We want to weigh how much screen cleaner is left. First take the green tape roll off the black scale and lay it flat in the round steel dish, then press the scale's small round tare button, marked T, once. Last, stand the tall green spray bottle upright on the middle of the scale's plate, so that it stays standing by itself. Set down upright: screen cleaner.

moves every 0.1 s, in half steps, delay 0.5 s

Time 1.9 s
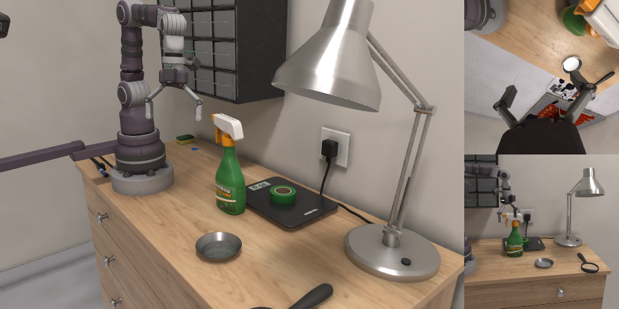C521 R468550440495599489599504487092e441496481

hold
R508496501499502496500
R521488503495504488500
R539480506492508475500
R558472509490512467500
R573466511492514460500
R581462512495516454500
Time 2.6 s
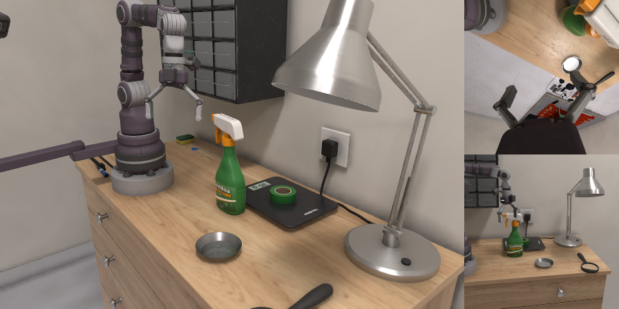C521 R468550440495599489599503487092e441496481

R588460514502518453500
R592462515508520454500
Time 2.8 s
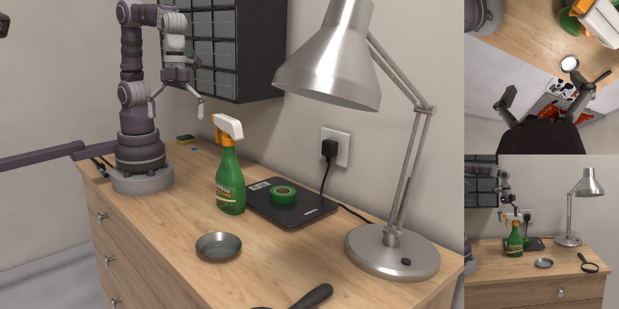C521 R472548440502599486599495484092e440496482

R597466517515520456500
R599474517522520458500
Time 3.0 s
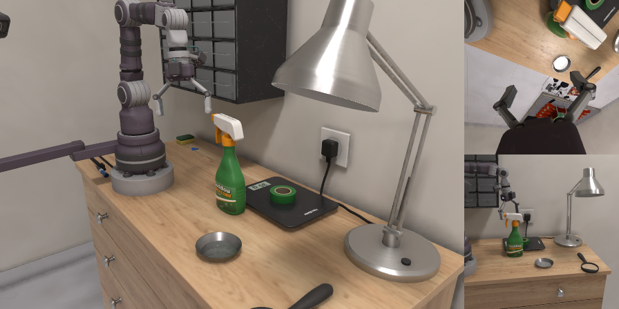C521 R477546441510598483597487482092e439496483

R602484515528520462500
R603494512536518469500
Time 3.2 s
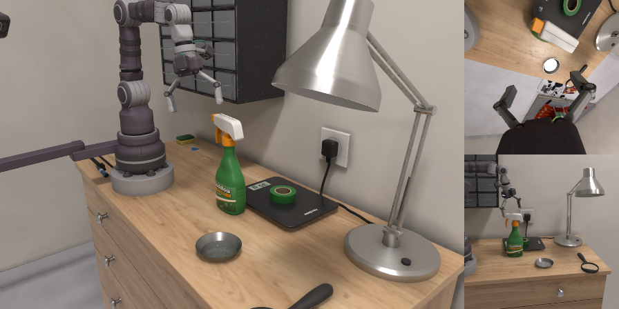C521 R485542442525595482593471476092e439496484

R602514508542516475500
R600536503545514479500
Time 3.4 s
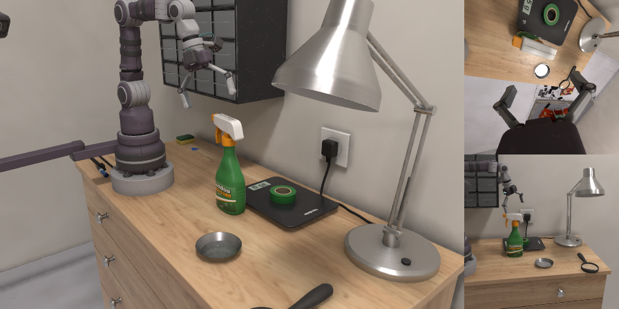C521 R491539443533593483588464471092e440496483

R597560499547512484500
R591582495549510489500
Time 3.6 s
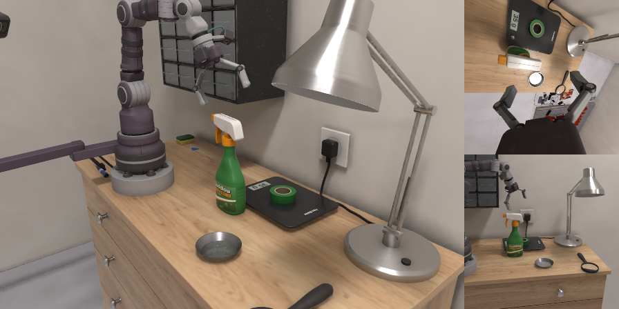C521 R500538444542590487582457463092e443497480

R581602493550508494500
R570618495550506499500
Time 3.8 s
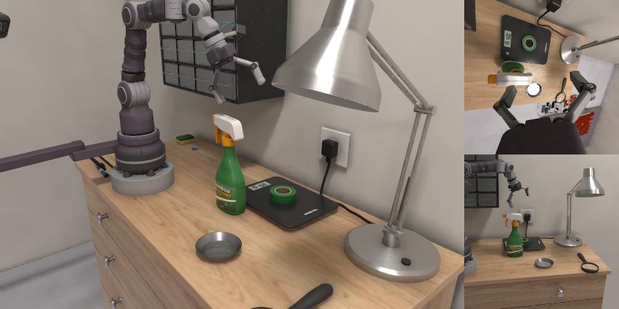C521 R508538445548588495577455454092e448499475

R550628497549504502500
R527632501549502505500
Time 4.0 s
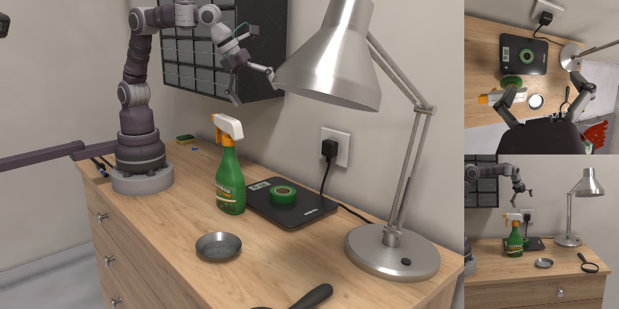C521 R516542446552585504573458446092e453503469

R503624503548498506500
R484612509542496506500
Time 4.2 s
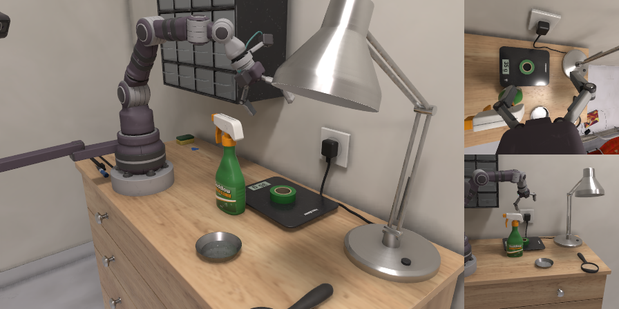C521 R525552445554582518571467438092e459510462

R474592512536494506500
R471570515528494505500
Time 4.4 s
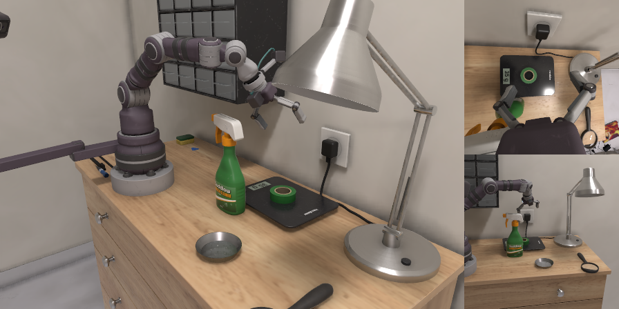C521 R528560445554580526571474434092e463519456

R475546511518496503500
hold
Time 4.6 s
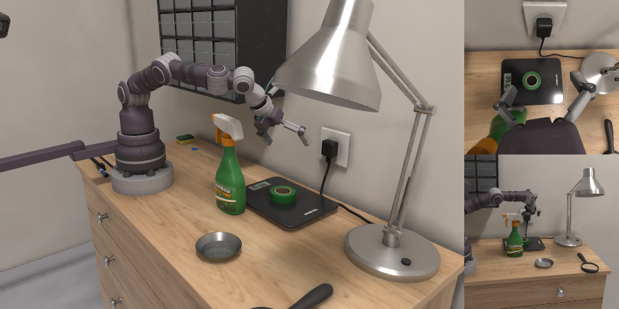C521 R530570445552577537571485431092e466530452

R494510502
R498504501
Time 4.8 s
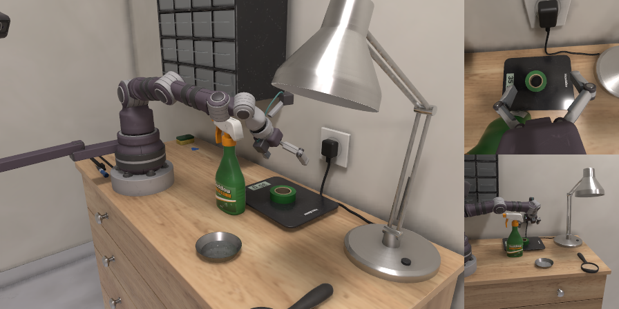C521 R527580446550572548573495432092e466538450

hold
hold
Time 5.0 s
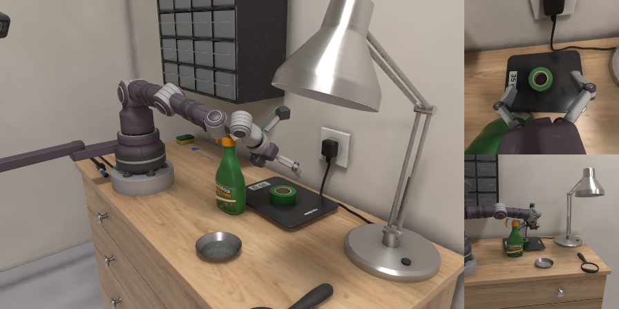C521 R525583447549570552574499432092e465542449

R504516505
R509534511498498501500
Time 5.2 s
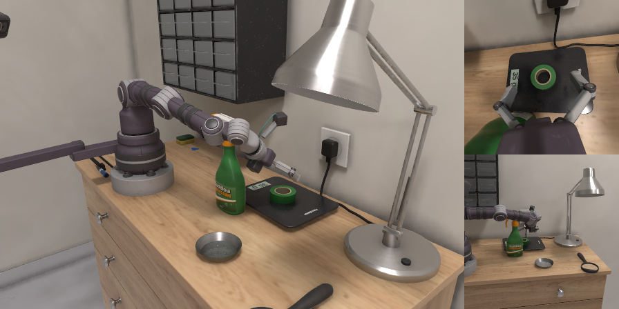C521 R525584448549569553574500432092e464542448

R513548515
R513552518498498501491
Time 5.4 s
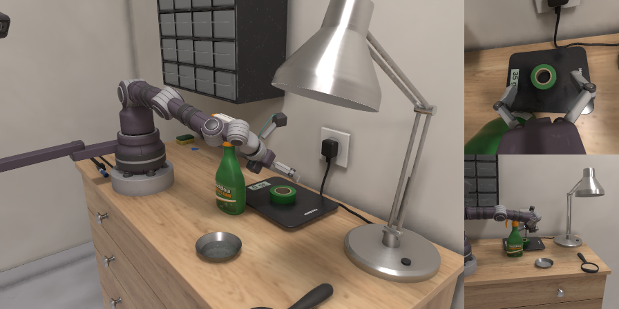C521 R525585448549569553574500432092e464542448

R510546515
R509538511500500500485
R507526508
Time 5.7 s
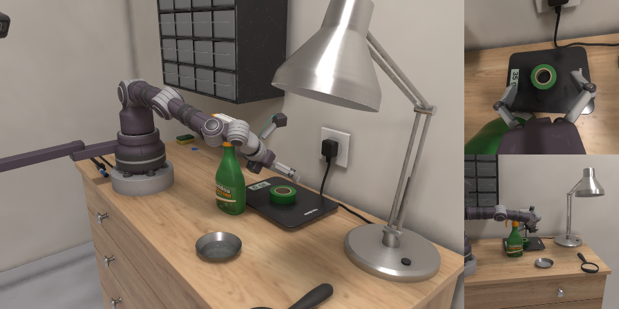C521 R525586448549569553574500432092e465544449

R504516505500500500466
hold
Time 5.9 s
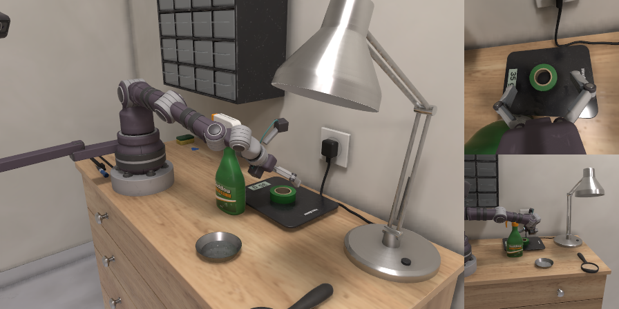C521 R526591450548570553574500433092e466547450

R503500500
hold
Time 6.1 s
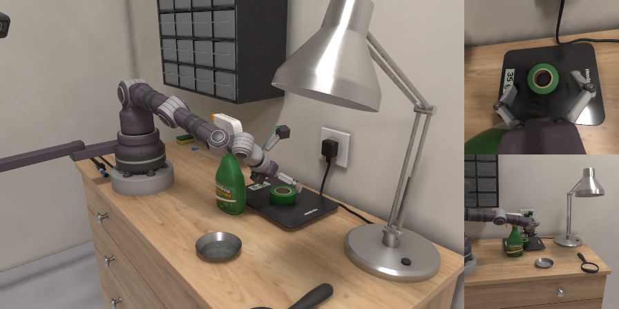C521 R527594451548570553575500433091e467550451

hold
hold
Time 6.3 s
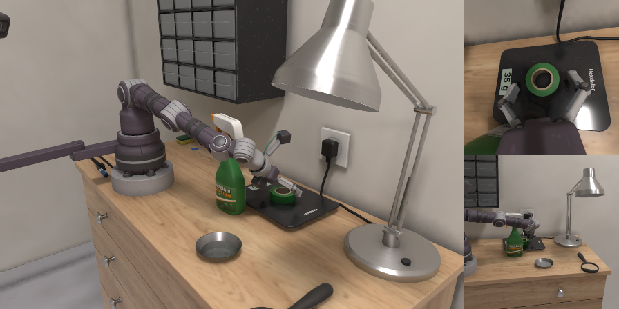C521 R527596451548570553574500433077e468551452

hold
R500476500
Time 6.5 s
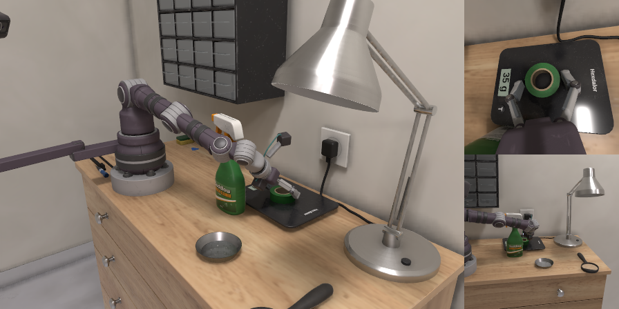C521 R527596451548570553575500433061e468552452

R499452496500502500500
R495440476500514500500
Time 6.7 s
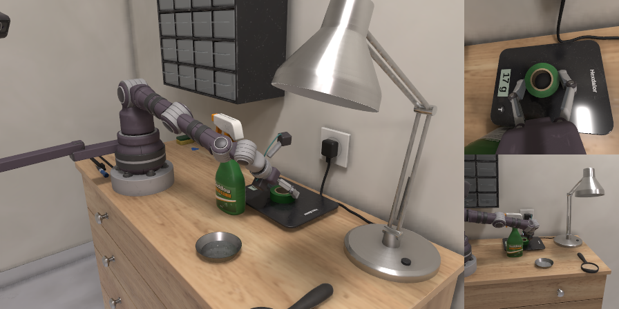C521 R528596451548570553575500433060e468552452

R492444454500528500500
R489458441500540500500
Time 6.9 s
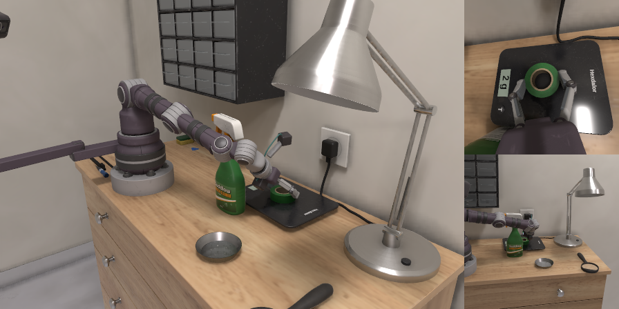C521 R528596451548570553575500433060e468552452

R489470438500546500500
R487482440500548500500
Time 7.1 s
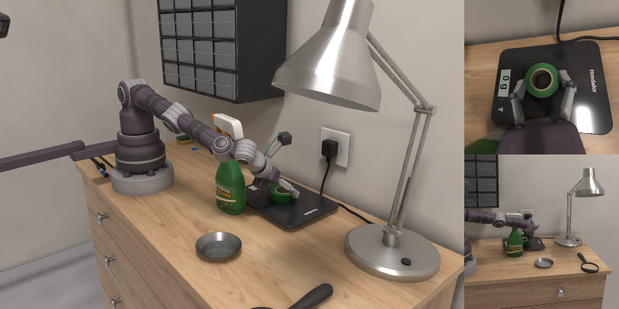C521 R528594451548570553574500433060e468549451

R484490442500550500500
R481496445500550500500
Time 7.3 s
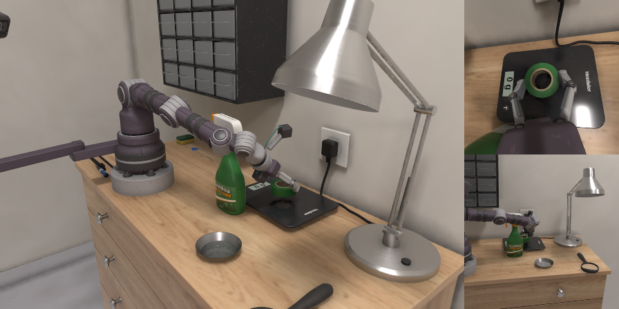C521 R527588448551570550570500429060e466544449

R476498447500550500500
R471500448500550500500
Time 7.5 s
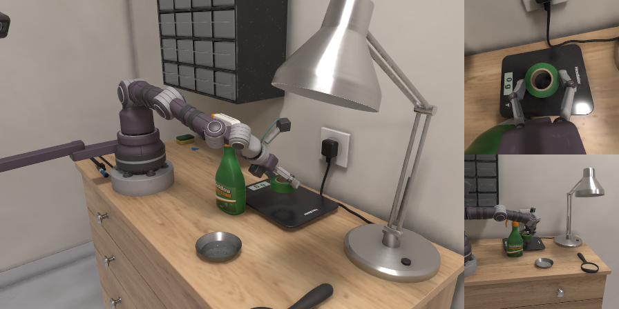C521 R527586444555570545563500423060e463539448

R467502449500550500500
R463504450500550500500
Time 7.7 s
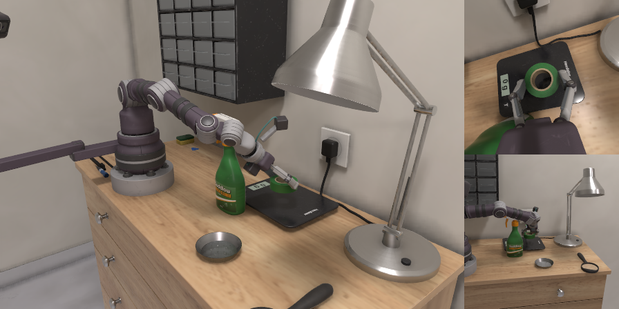C521 R526584440561570537552500415060e461535447

R457506450500550500500
R451510447500550500500
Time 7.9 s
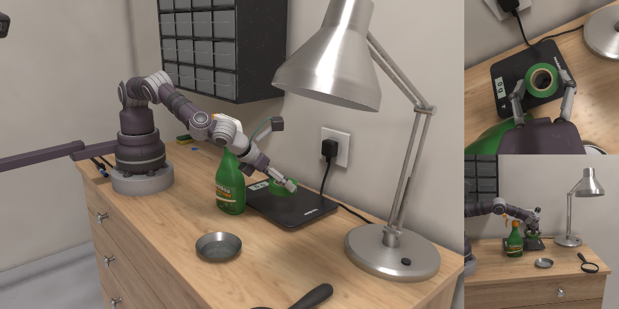C521 R524584435566570528539500408060e459531447

R446512446498548501500
R442514447498548501500
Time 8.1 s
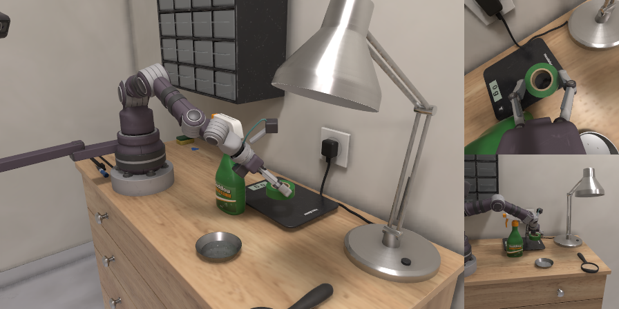C521 R521584430570570516522500402060e457527447

R436516447500550500500
R430520449500550500500
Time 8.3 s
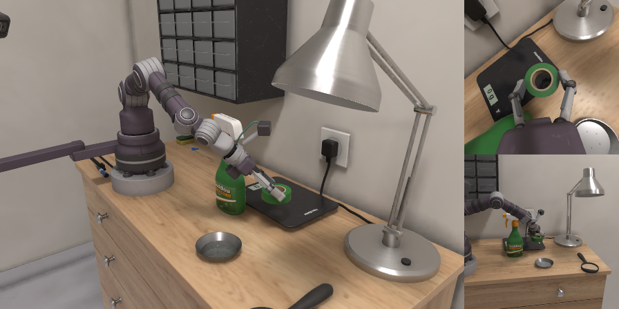C521 R518585426571570506508500400060e455524447

R427522449500548500500
R428528454500544500500
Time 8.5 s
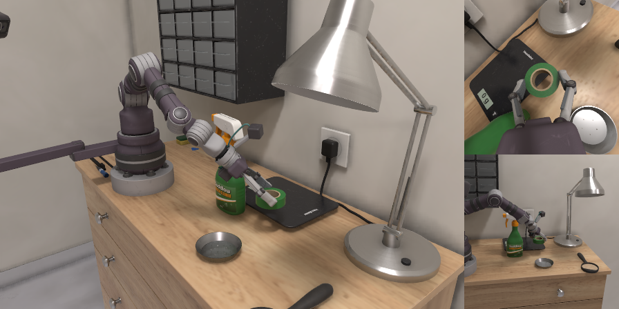C521 R513586421571570496494500400060e453523447

R434530457500540500500
R443532465500532500500
